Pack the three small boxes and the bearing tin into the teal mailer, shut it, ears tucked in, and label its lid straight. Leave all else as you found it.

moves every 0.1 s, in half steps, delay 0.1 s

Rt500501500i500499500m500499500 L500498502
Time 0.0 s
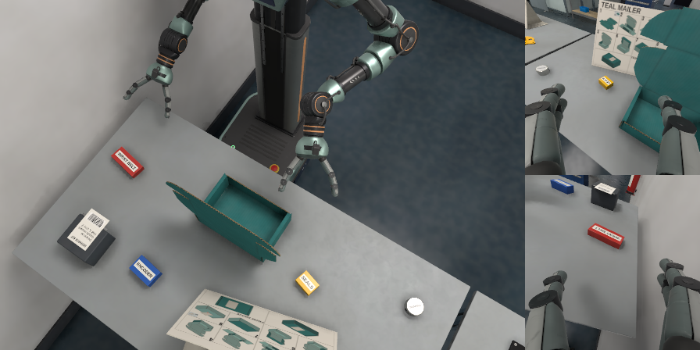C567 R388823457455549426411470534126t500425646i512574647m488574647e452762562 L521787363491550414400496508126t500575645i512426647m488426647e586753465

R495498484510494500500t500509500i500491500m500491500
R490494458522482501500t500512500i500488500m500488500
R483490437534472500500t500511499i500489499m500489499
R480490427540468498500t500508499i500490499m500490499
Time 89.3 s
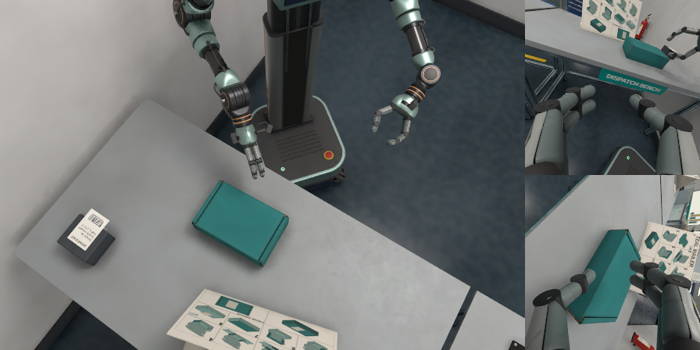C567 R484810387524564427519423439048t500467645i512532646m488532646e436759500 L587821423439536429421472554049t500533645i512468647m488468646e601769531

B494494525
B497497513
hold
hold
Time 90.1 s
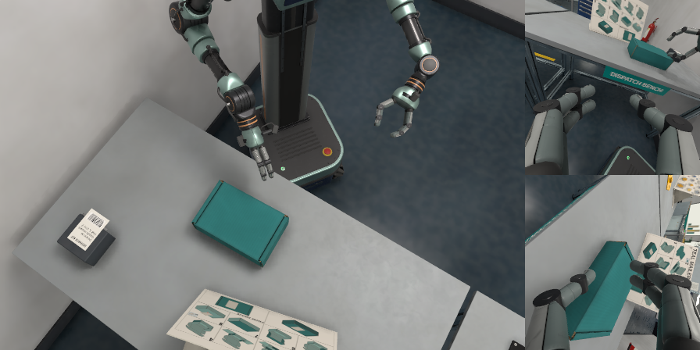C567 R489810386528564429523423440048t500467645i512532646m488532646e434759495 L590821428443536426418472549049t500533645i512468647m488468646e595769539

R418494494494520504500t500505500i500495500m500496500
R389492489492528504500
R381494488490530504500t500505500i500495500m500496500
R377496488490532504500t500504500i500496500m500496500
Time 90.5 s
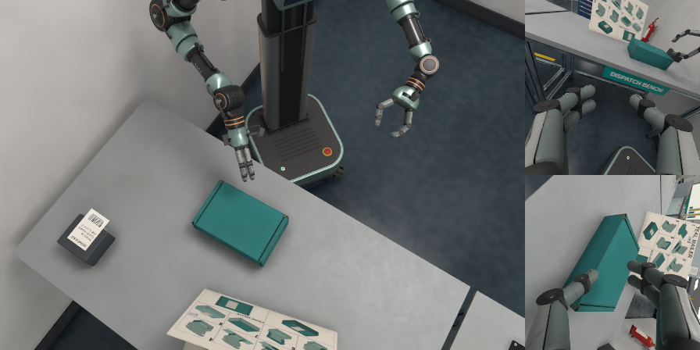C567 R473809384517562423516422440040t500471645i512528646m488529646e421752492 L590821428443536426418472549049t500533645i512468647m488468646e595769539

R375500490488532505500m500496500
R377502490488532505500t500502500m500499500
R377506490488532505500t500505499i500496499m500497500
R377510492488532503500t500501500i500499500m500500501
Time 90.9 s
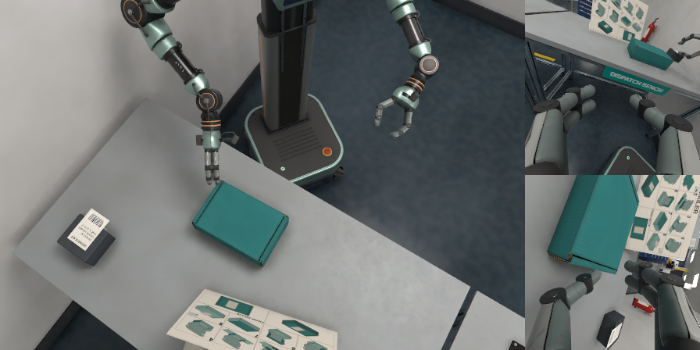C567 R447809381498557418506418443033t500475645i512524646m488525646e406737484 L590821428443536426418472549049t500533645i512468647m488468646e595769539

R375514492488530503500t500499500m500499500
R379514492488528503500
R380516494488528501500m500499500
R378518494486530501500
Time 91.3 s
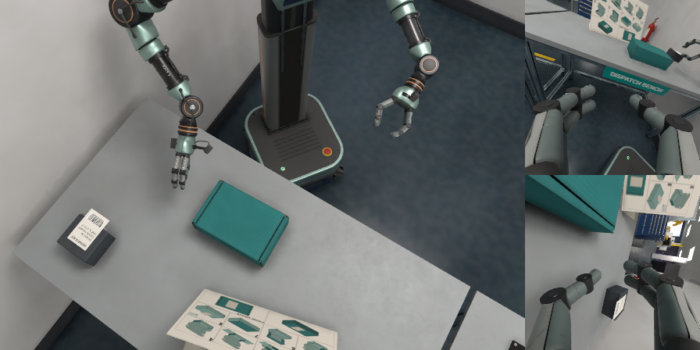C567 R421812379480550416496414450031t500475645i512523646m488524646e401730478 L590821428443536426418472549049t500533645i512468647m488468646e595769539

R380520494486528501500
R380522494486528501500
R382520494488526501500
R377522492488528501500
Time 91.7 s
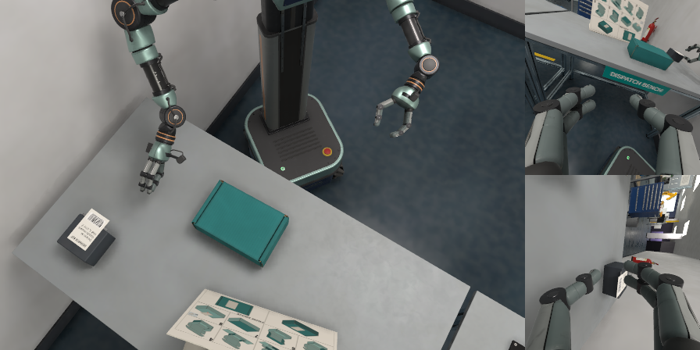C567 R396817377464542417487409460031t500475645i512523646m488524646e402732477 L590821428443536426418472549049t500533645i512468647m488468646e595769539

R381522490488526501500
R399520487490522500500
R417518482492516500500
R441514475494510500500
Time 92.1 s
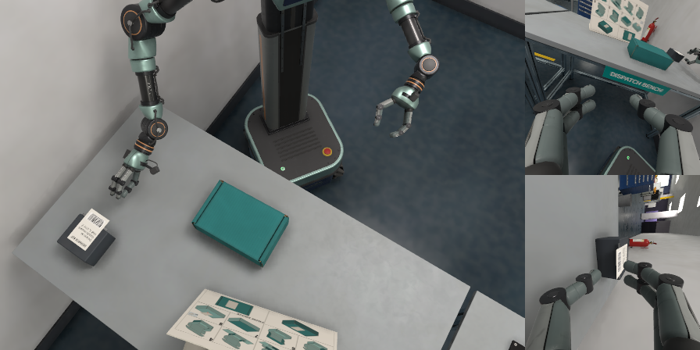C567 R373821374451536421482407469031t500475645i512523646m488524646e407740474 L590821428443536426418472549049t500533645i512468647m488468646e595769539

R465510474498506500500
R485504483
hold
hold
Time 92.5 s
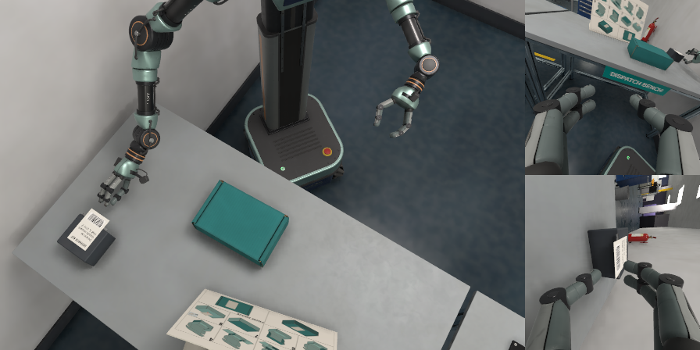C567 R366823369448534422480406472031t500475645i512523646m488524646e411745468 L590821428443536426418472549049t500533645i512468647m488468646e595769539

hold
R500496502
hold
R500494500
hold
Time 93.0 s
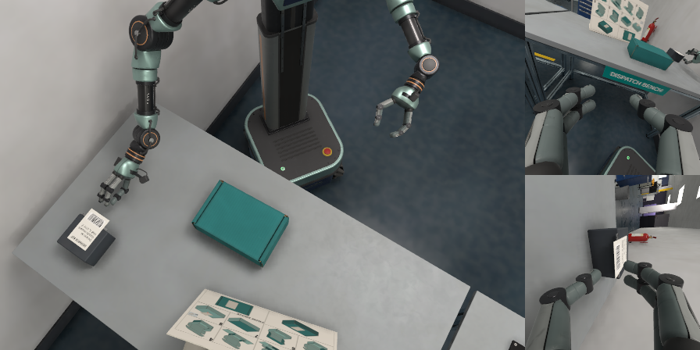C567 R366823370448534422481406472031t500475645i512523646m488524646e411745468 L590821428443536426418472549049t500533645i512468647m488468646e595769539

hold
hold
R491502484
R480506467498500502500
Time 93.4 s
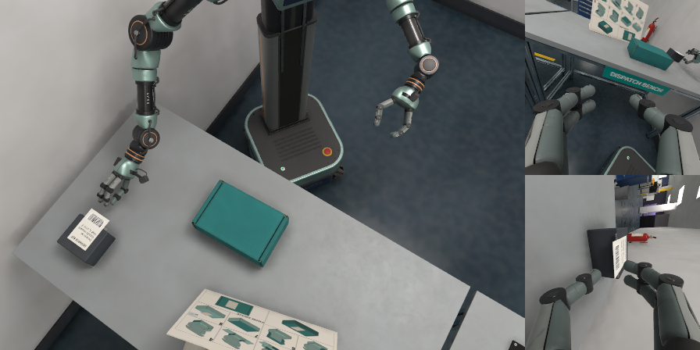C567 R365823369448535422481406471031t500475645i512523646m488524646e411745468 L590821428443536426418472549049t500533645i512468647m488468646e595769539

R474508457
R474508459
R478506467
R487504479
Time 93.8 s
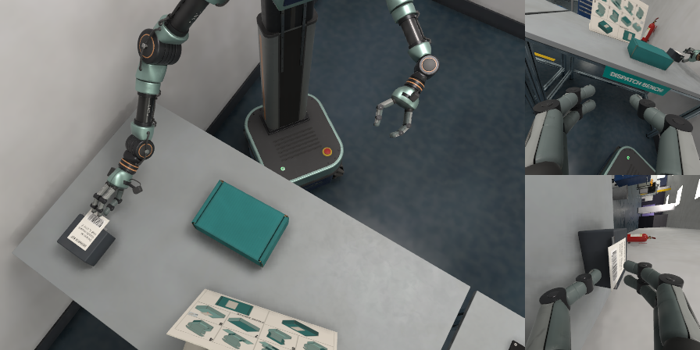C567 R360825361447533422481406472031t500475645i512523646m488524646e417750459 L590821428443536426418472549049t500533645i512468647m488468646e595769539

R491502488
hold
R500498502
hold
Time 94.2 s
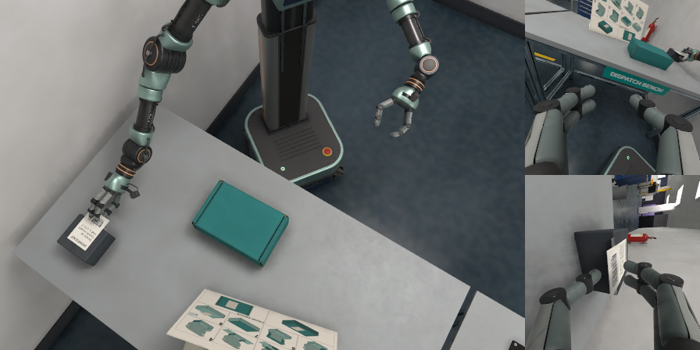C567 R359826358447534422481406472031t500475645i512523646m488524646e420751453 L590821428443536426418472549049t500533645i512468647m488468646e595769539

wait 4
R502498504
hold
hold
hold
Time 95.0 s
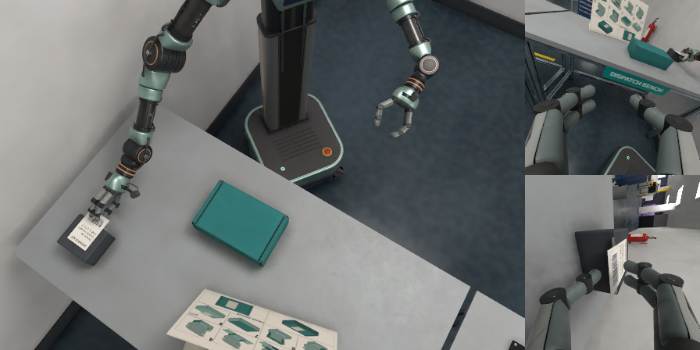C567 R359826359447534422481406472031t500475645i512523646m488524646e420751453 L590821428443536426418472549049t500533645i512468647m488468646e595769539

Rt500504500i500496500m500495500
R502496502
Rt500504500i500496500m500495500
Rt500504500i500496500m500495500
Rt500504500i500496500m500495500
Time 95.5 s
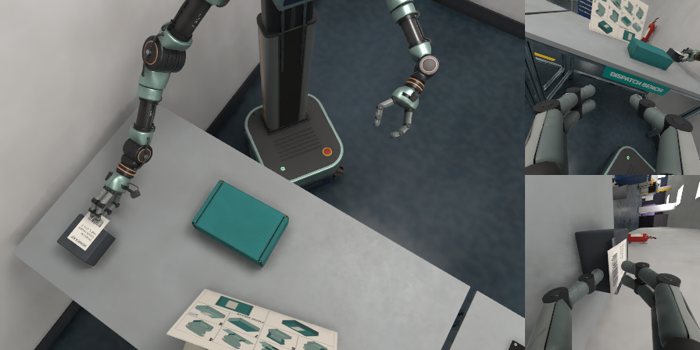C567 R359826359447534422481406472024t500479645i512520646m488519647e420751454 L590821428443536426418472549049t500533645i512468647m488468646e595769539

Rt500504500i500496500m500495500
Rt500504500i500495500m500495500
Rt500504500i500496500m500495500
Rt500504500i500495500m500495500
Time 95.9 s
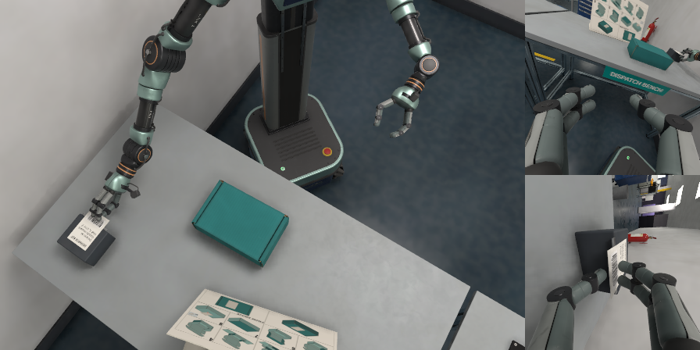C567 R359826359447534422481406472014t500484645i512515646m488514647e420751454 L590821428443536426418472549049t500533645i512468647m488468646e595769539

Rt500504500i500495500m500495500
Rt500504500i500495500m500495500
Rt500504500i500495500m500495500
Rt500504500i500495500m500496500
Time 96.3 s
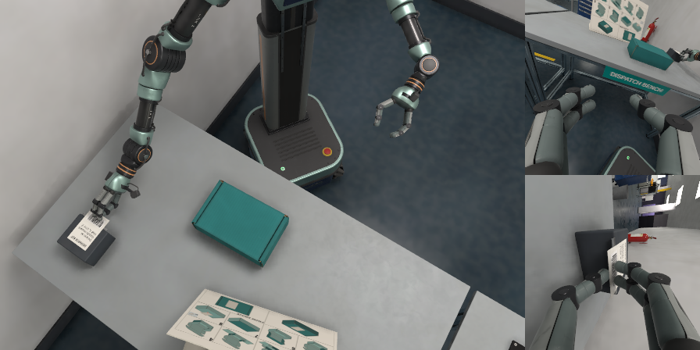C567 R359826359447534422481406472003t500489645i512510647m488508647e420751454 L590821428443536426418472549049t500533645i512468647m488468646e595769539

Rt500504501i500496500m500499500
Rt500505500i500499500
Rt500503498i500497498m500495498
R498496500t500508495i500491496m500489495
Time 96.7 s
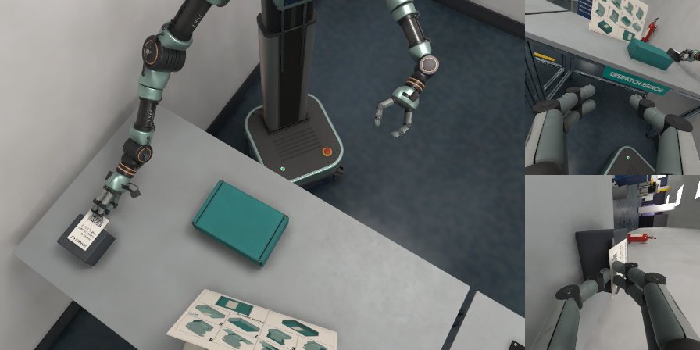C567 R359825359447533422481406472000t500491646i512507647m488508648e420751454 L590821428443536426418472549049t500533645i512468647m488468646e595769539

R500494500t500514492i500487494m500485493
R500488502t500515492i500487494
R502484504
R504474508
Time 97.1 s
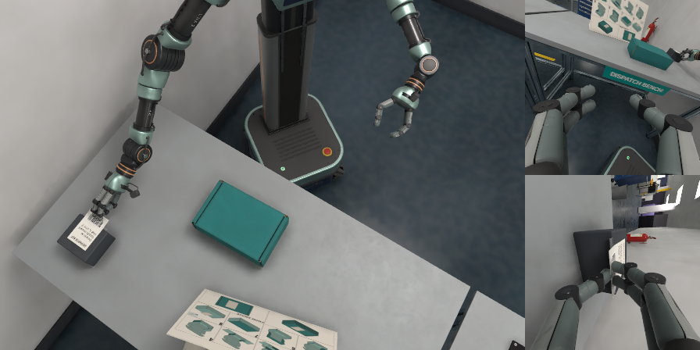C567 R359825358447533422481406472000t500492645i512505646m488505647e419751454 L590821428443536426418472549049t500533645i512468647m488468646e595769539

R507464514i500489495
R509452516
R513448513
R527444513
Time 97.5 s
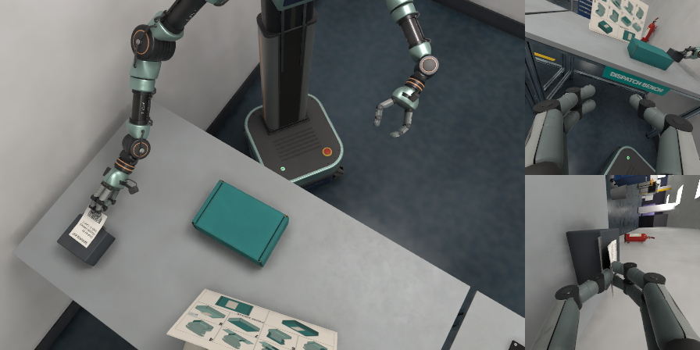C567 R360818360447534422481406472000t500493644i512505646m488505646e412745461 L590821428443536426418472549049t500533645i512468647m488468646e595769539

R551438512
R579444512500498500500
R599462509498498502500
R608478505
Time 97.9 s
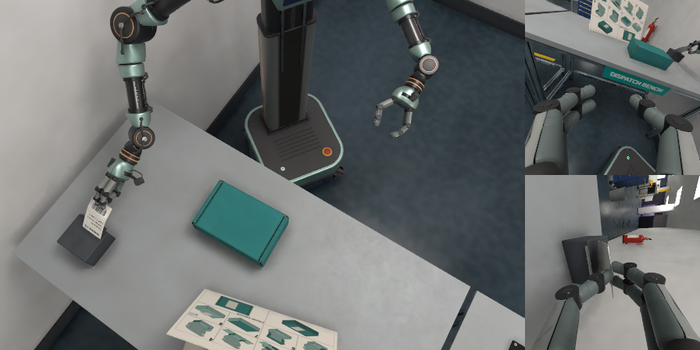C567 R369807362448534422481406472000t500493644i512505646m488505646e402732465 L590821428443536426418472549049t500533645i512468647m488468646e595769539

R610486501
R612488500498498500500
R612488502
R610488503498498502500
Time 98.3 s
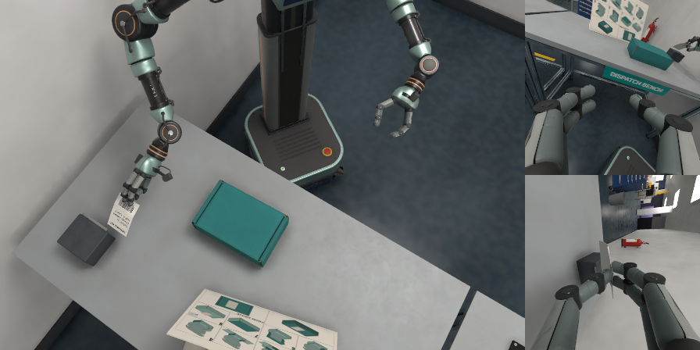C567 R392804363448533421482405473000t500493644i512505646m488505646e404735469 L590821428443536426418472549049t500533645i512468647m488468646e595769539

R610490501498498502500
R610490501498498500500
R610490501
R608490503500498500500
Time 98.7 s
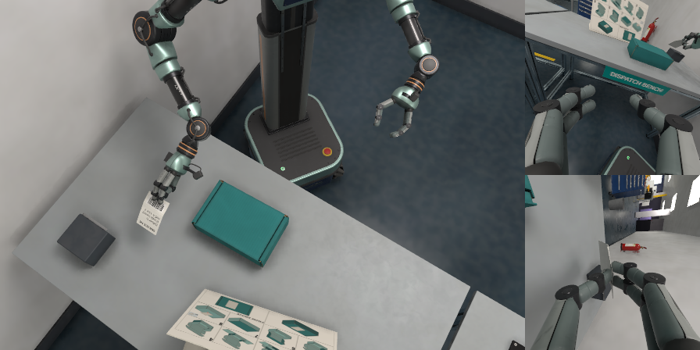C567 R414802363449532420483405473000t500493644i512505646m488505646e414749475 L590821428443536426418472549049t500533645i512468647m488468646e595769539

R610492503
R610492503500498500500
R612494502500498498500
R608494503502496498500
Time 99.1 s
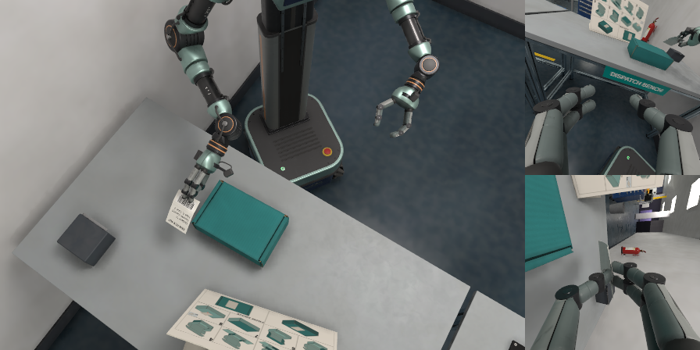C567 R437801363449532420484405473000t500493644i512505646m488505646e434763480 L590821428443536426418472549049t500533645i512468647m488468646e595769539

R610496503
R604498503
R594504501502498498500
R572514502
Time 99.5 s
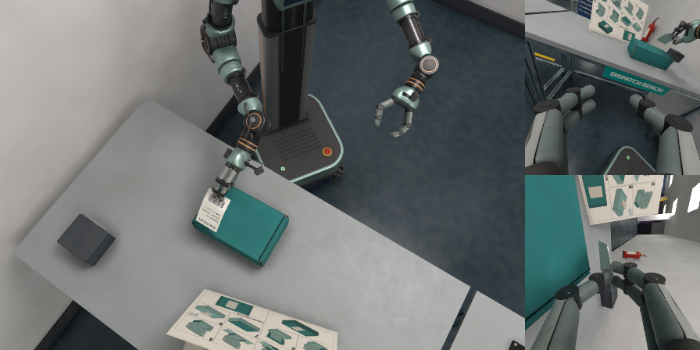C567 R459800364451533419483406472000t500493644i512505646m488505646e458771484 L590821428443536426418472549049t500533645i512468647m488468646e595769539

R544524502
R518526501
hold
R498504502
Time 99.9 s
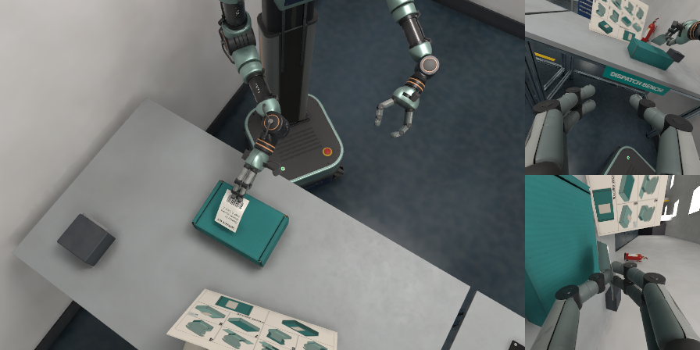C567 R471804364452534419483406471000t500493644i512505646m488505646e470772485 L590821428443536426418472549049t500533645i512468647m488468646e595769539

hold
hold
Rt500513494i500488494
hold
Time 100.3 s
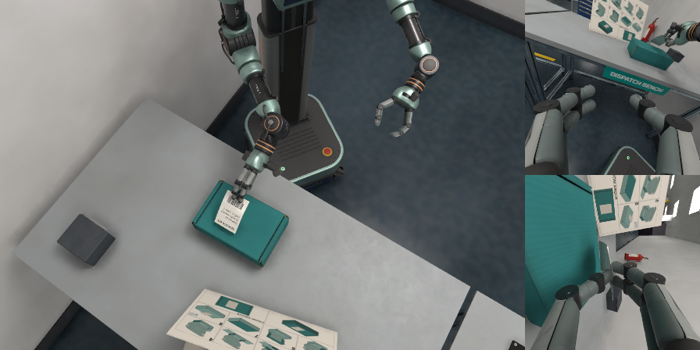C567 R470805364452534419483406471000t500493644i512505646m488505646e470772485 L590821428443536426418472549049t500533645i512468647m488468646e595769539

R496500502
hold
hold
hold
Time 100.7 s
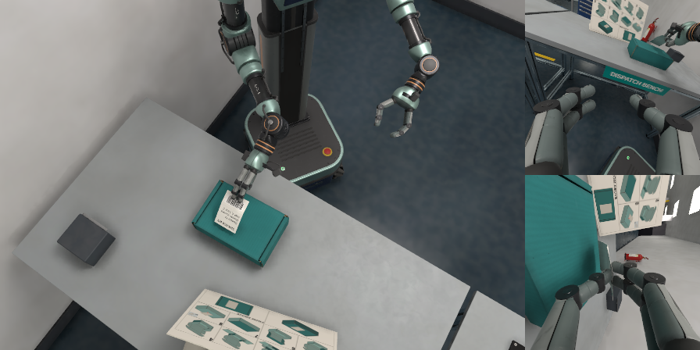C567 R470805364452534419483406471000t500493644i512505646m488505646e470772485 L590821428443536426418472549049t500533645i512468647m488468646e595769539

R500520502504500500500
R502542504508500500500
R502546504
R500538502504498498500
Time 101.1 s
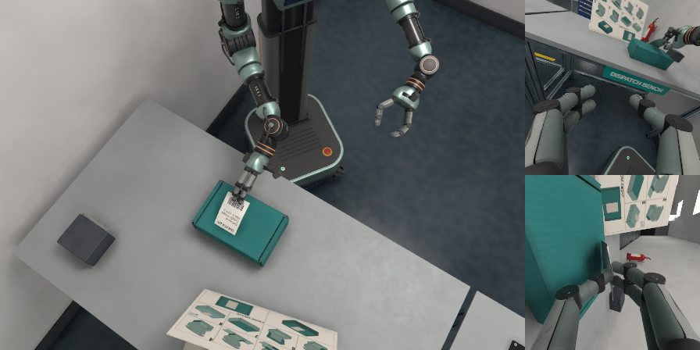C567 R470811364452537420483407468000t500493644i512505646m488505646e470772484 L590821428443536426418472549049t500533645i512468647m488468646e595769539

R498526502510498494500
R496518500519500489500
R496512500527502485500
R498508498529500481500
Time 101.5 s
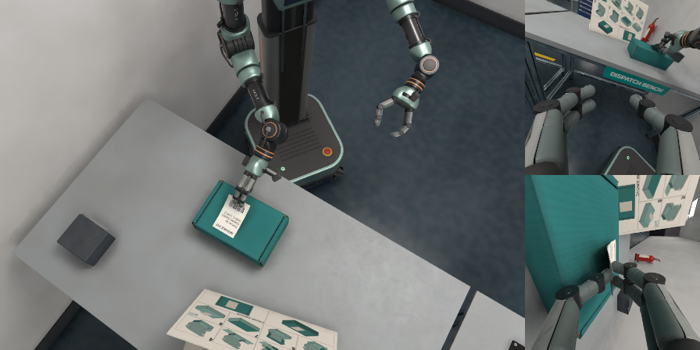C567 R470816364454546424478411459000t500493644i512505646m488505646e469773482 L590821428443536426418472549049t500533645i512468647m488468646e595769539

R498506498531500478500
R498504498533500480500
R498504498533500480500
R498504498533500480500
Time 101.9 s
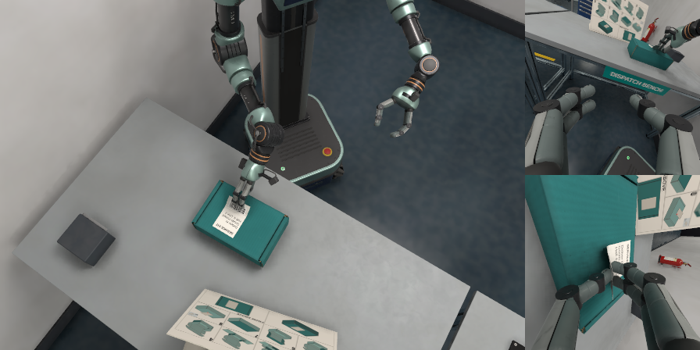C567 R470818364462568437467426441000t500493644i512505646m488505646e464773476 L590821428443536426418472549049t500533645i512468647m488468646e595769539

R498504498533500478500
R498504500529500481500
R498504500519500487500
hold
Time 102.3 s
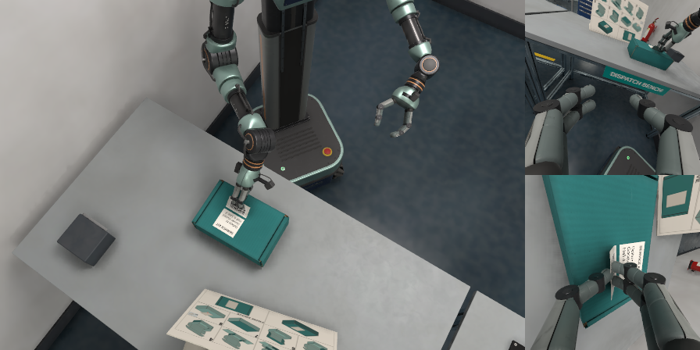C567 R470819364472584453459445427000t500492645i512505646m488504646e457771466 L590821428443536426418472549049t500533645i512468647m488468646e595769539

hold
hold
R496504496512500493500t500507497i500494497m500494498
R494504492523500485500t500501500i500499500m500499500
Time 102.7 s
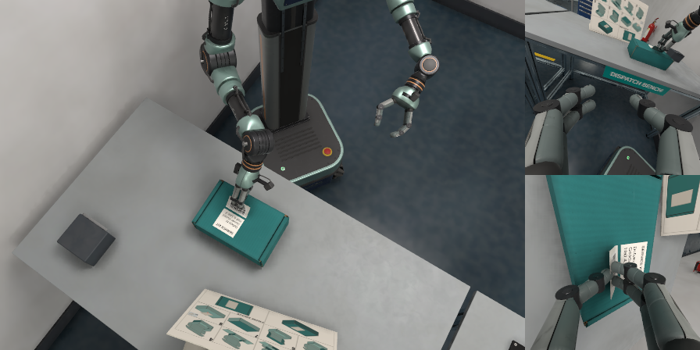C567 R470819364473585455458447426000t500492645i512505646m488504646e456771464 L590821428443536426418472549049t500533645i512468647m488468646e595769539

R491504486531502480500t500499500i500502500m500502500
R489508487533502480500t500498500i500503500m500503500
R489506487533502480500t500497499i500504500m500504500
R489504489533502480500t500494499i500510500m500510500
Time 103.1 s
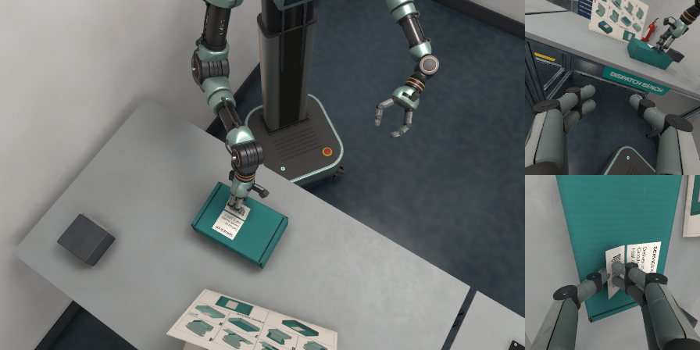C567 R469820362484595475452470417003t500487646i512507646m488507646e450768453 L590821428443536426418472549049t500533645i512468647m488468646e595769539

R489502489533502478500t500485499i500520500m500520500
R489502489533502478500t500483499i500516501m500517500
R492500490533502480500t500484499i500509501m500510500
R494502494527500483500t500489499
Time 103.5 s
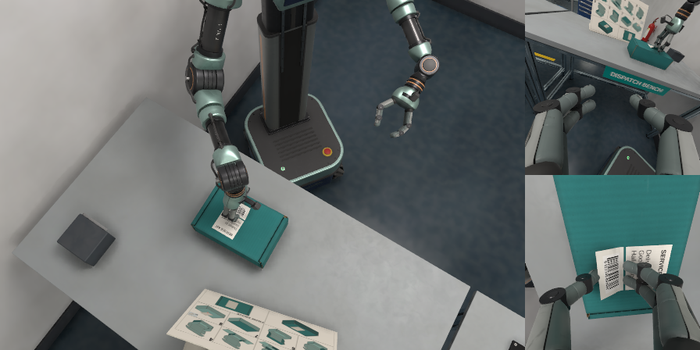C567 R468821360499600498449498414034t500473645i512524647m488524646e448762440 L590821428443536426418472549049t500533645i512468647m488468646e595769539

R496508498517500489500
R498516502t500497500
R500518506t500502501i500497500m500497500
Rt500511499i500493499m500493499
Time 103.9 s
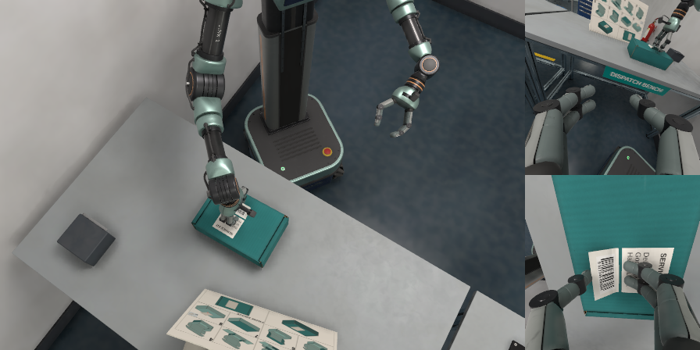C567 R467822359505600508449509414042t500465644i512523646m488524646e449759432 L590821428443536426418472549049t500533645i512468647m488468646e595768539

Rt500518496i500488497m500489497
R500516506t500518496
Rt500515497i500494499m500494499
Rt500500501i500508503m500508503
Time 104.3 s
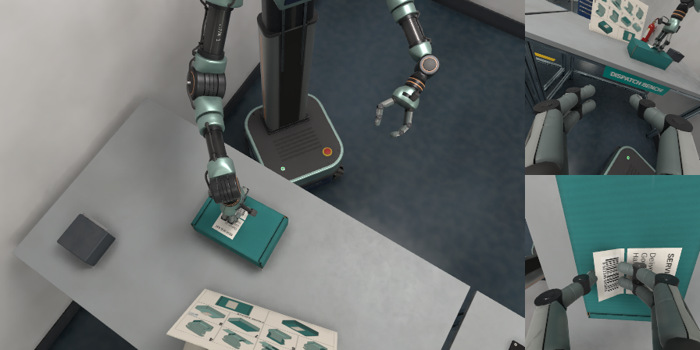C567 R468823360505600508449510414024t500474643i512515643m488514643e449759432 L590821428443536426418472549049t500533645i512468647m488468646e595769539

Rt500480504i500527505m500530506
Rt500469503i500535505m500541504
Rt500467500i500537504m500544503
Rt500469497i500545500m500544499
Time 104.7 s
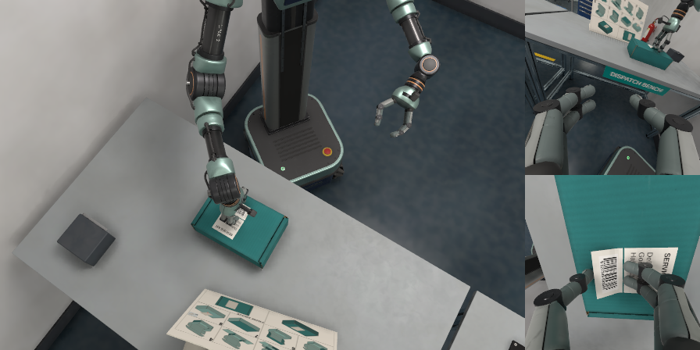C567 R468822360505600508449509414055t500456647i512527646m488528646e449759432 L590821428443536426418472549049t500533645i512468647m488468646e595769539

Rt500488498i500544495m500543495
Rt500497500i500541493m500537493
Ri500535492m500521495
Rt500502501i500525493m500494502
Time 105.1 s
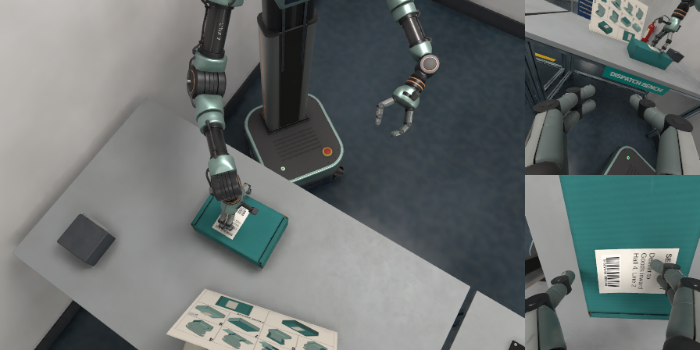C567 R468822360504600506449507414116t500438645i512566644m488575642e449759433 L590821429443536426418472549049t500533645i512468647m488468646e595769539

Ri500512496m500484504
Ri500494503m500481506
Ri500481507m500479506
Ri500479507m500477506
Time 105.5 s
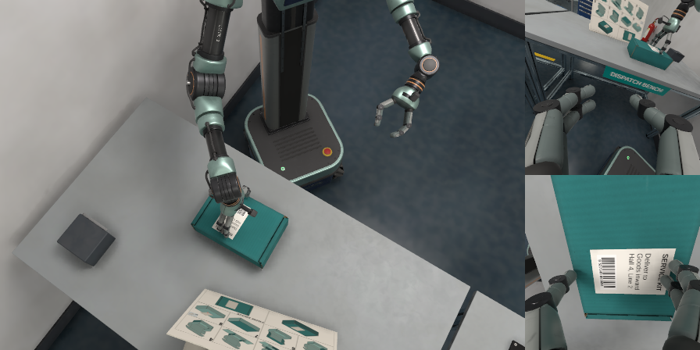C567 R467822359503600506449507414121t500439646i512579641m488575642e449759433 L590821428443536426418472549049t500533645i512468647m488468646e595769539

Ri500483505m500474506
Ri500483504m500474505
Ri500483503m500476504
Ri500484503m500477504
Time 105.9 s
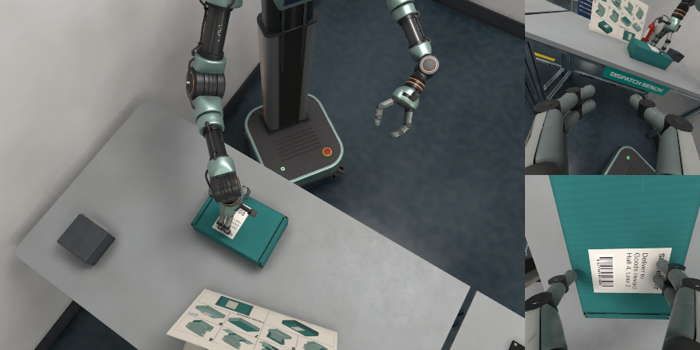C567 R467822358503600505449506414109t500439646i512566645m488565645e449759433 L590821428443536426418472549049t500533645i512468647m488468646e595769539

Ri500486502m500478503
Ri500488502m500480503
Ri500489502m500481503
hold
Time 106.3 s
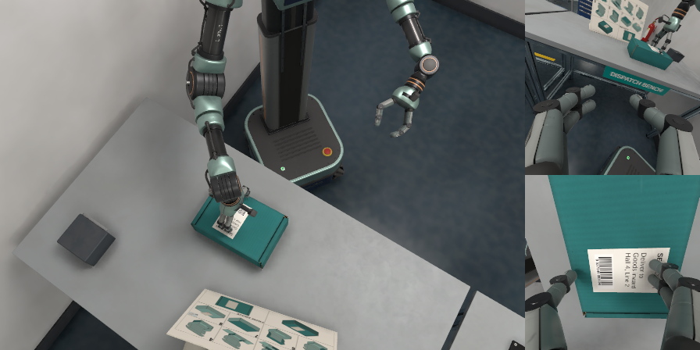C567 R467821358503600504449505414102t500439646i512558646m488558647e449759433 L590821428443536426418472549049t500533645i512468647m488468646e595769539

Ri500493501
Ri500495501m500485502
hold
R503518514t500504500i500492501m500488501
R501502512t500513500i500488500m500487500
R500484510506500496500m500489500
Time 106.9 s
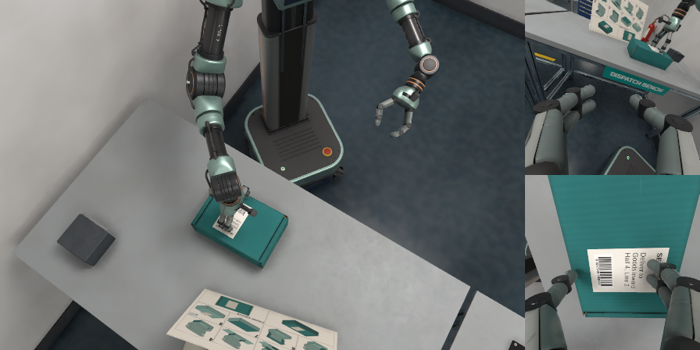C567 R467821358503600505449506414098t500441646i512556647m488557647e449759433 L590821428443536426418472549049t500533645i512468647m488468646e595769539

R492480492494500504500t500509500i500489500m500489500
R487486475483500511500t500505500m500496500
R487504477483500511500t500504500i500496500m500496500
R493518486488500507500t500505500m500497500
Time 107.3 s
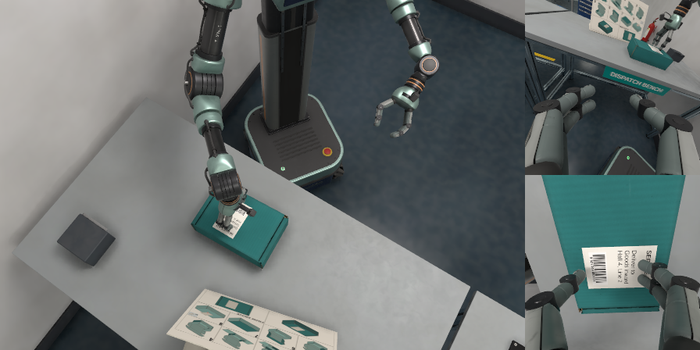C567 R465819355499600499449498414073t500453646i512543647m488544647e448759434 L590821428443536426418472549049t500533645i512468647m488468646e595769539

R498526494t500499500i500496500m500496500
R500524498t500500499i500499500m500498500
R500520500t500503500i500498500m500498500
R500520502500500500500t500511499i500493499m500493499
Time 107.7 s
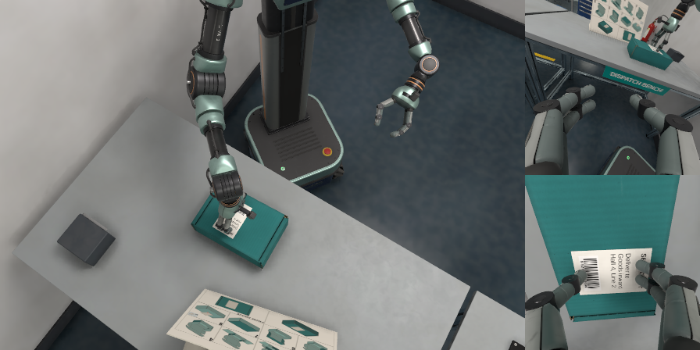C567 R465822354498600496449495414069t500455645i512540647m488541647e449760434 L590821428443536426418472549049t500533645i512468647m488468646e595768539

R498518500504500498500t500503501i500501500m500500499
R496516498508502496500t500503501m500502500
hold
R498516500504500498500i500507501m500506501
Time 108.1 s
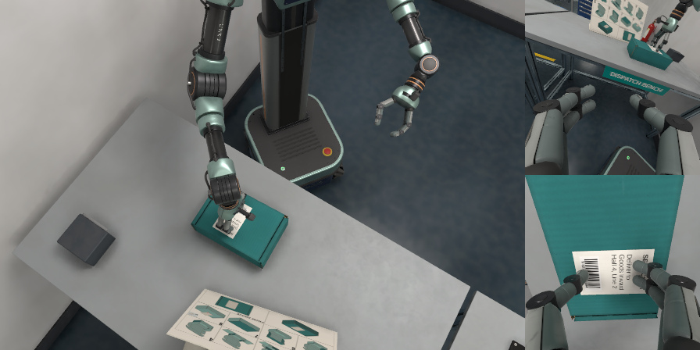C567 R465822354500600500449500414061t500458645i512536646m488536646e450759431 L590821428443536426418472549049t500533645i512468647m488468646e595769539

Rt500499500i500508501m500507501
Ri500509501m500508501
R498512500t500498500i500512501m500511501
R498498500t500488500i500522501m500521501
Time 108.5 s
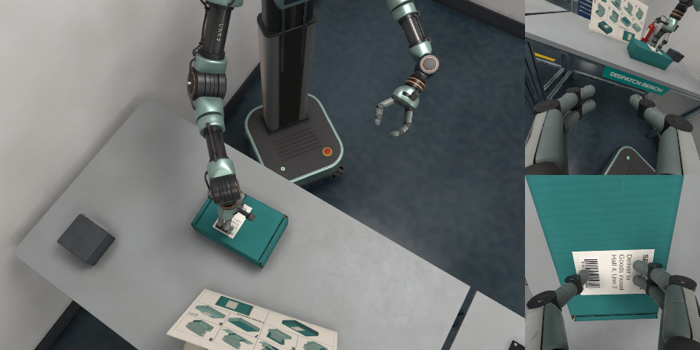C567 R465822354500600500449500414061t500459645i512537645m488537645e450759431 L590821428443536426418472549049t500533645i512468647m488468646e595769539

R496478500502500500500t500480499i500531499m500530499
R496460502498500502500t500485500i500528498m500528498
R500442504492500504500t500493500i500508499m500508499
R502434508479500513500i500495501m500495501
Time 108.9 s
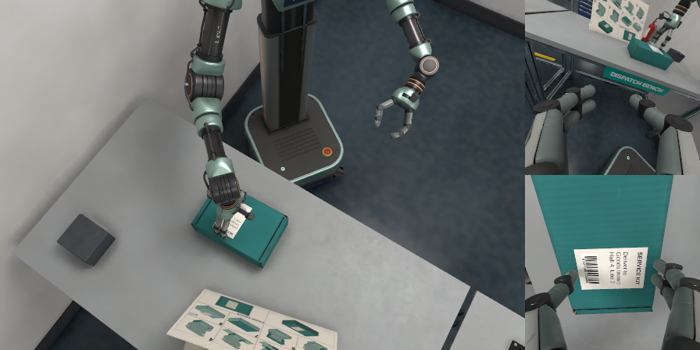C567 R465818353499600499449499414109t500441645i512568645m488567645e448758432 L590821427443536426418472549049t500533645i512468647m488468646e595769539

R502424508465500522500i500490501m500491501
R504426510457500526500m500494501
R504430508457500526500
R502440506461500522500
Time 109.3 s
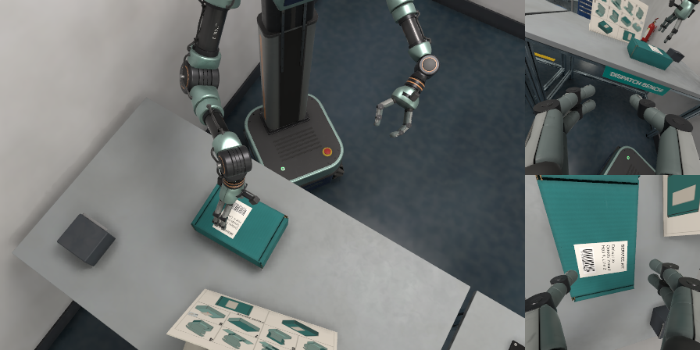C567 R465803354485596475452471418101t500441646i512559646m488559646e444761440 L590821428443536426418472549049t500533645i512468647m488468646e595769539

R500452502469500518500
R500472502481500511500
hold
hold
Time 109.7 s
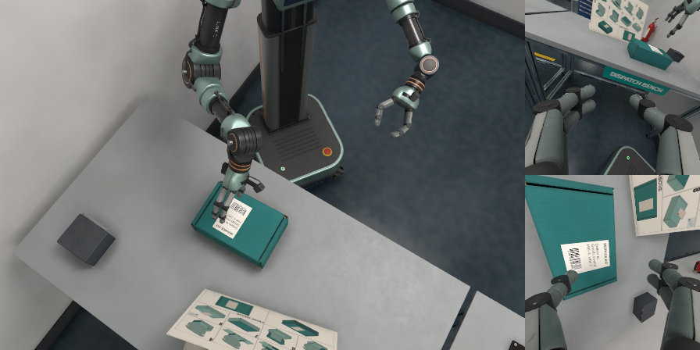C567 R465794354475587458456451425100t500441646i512558646m488558647e445764447 L590821428443536426418472549049t500533645i512468647m488468646e595769539

hold
R500498502
hold
hold
